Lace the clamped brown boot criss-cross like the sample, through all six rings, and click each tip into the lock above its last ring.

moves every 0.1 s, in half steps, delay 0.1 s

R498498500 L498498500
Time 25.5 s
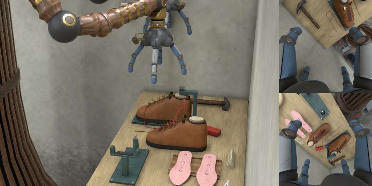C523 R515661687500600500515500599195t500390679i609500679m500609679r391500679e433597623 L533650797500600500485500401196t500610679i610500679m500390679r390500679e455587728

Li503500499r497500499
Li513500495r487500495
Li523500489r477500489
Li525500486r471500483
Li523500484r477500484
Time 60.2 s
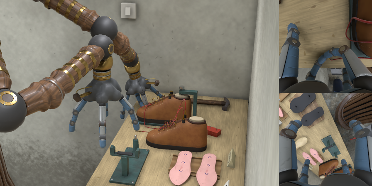C523 R466679596500600500498500600195t500390679i609500679m500609679r391500679e410621510 L503746778523597509535500406000t500507663i622500675m500491664r380500676e461619690

Lt500501500i501500500m500499500
Lt500502500i499500500m500498500
Lt500505500i508500495m500495500r490500494
Lt500507499i516500489m500493499r484500491
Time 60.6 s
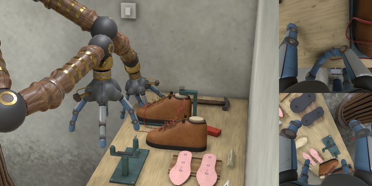C523 R467679597500600500498500600195t500390679i609500679m500609679r391500679e410621510 L503746778522597509536500407000t500509663i622500675m500490664r380500676e461619690

Li517500488r484500490
Lt500504500i512500491r485500490
Li509500493m500499500r489500491
Li509500493r491500492
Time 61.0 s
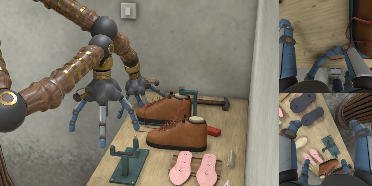C523 R466679597500600500498500600195t500390679i609500679m500609679r391500679e410621510 L503746778522597509536500407012t500516663i638500665m500484663r362500664e461619690

Li505500496r494500495
Li504500496
L496498503
L491494500501500498500
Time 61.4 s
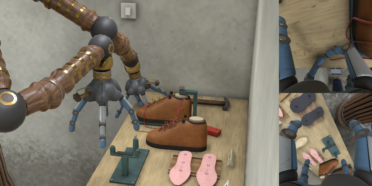C523 R466679597500600500498500600195t500390679i609500679m500609679r391500679e410621510 L503746778522597509536500407012t500516663i644500659m500484663r354500658e461619690

L486492497503500495500
L475496492505500487500
L472500490507500483500
L479500496504500488500
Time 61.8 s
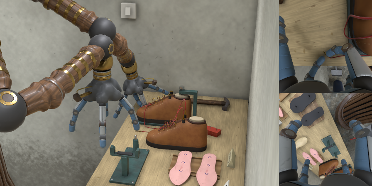C523 R467679597500600500498500600195t500390679i609500679m500609679r391500679e410621510 L499745777529595512536501407012t500516663i646500658m500484663r354500658e457621683

hold
hold
hold
hold
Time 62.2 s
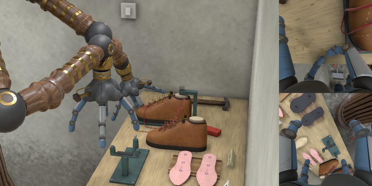C523 R466679597500600500498500600195t500390679i609500679m500609679r391500679e410621510 L498745777532594513536500407012t500516663i646500658m500484663r354500658e457622683

hold
L498498499
hold
hold
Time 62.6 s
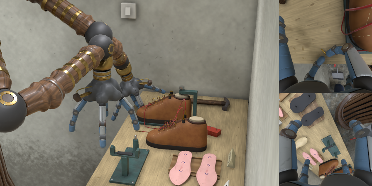C523 R466679596500600500498500600195t500390679i609500679m500609679r391500679e410621510 L498745776532594512536500407012t500516663i646500658m500484663r354500658e457622682

hold
L499508502
L501514503500498500500
L501510503
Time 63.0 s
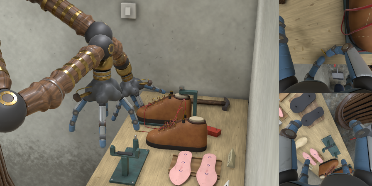C523 R467679597500600500498500600195t500390679i609500679m500609679r391500679e410621510 L498746776532594512536500407012t500516663i646500658m500484663r354500658e457623683

hold
hold
Lt500496501m500504501
hold
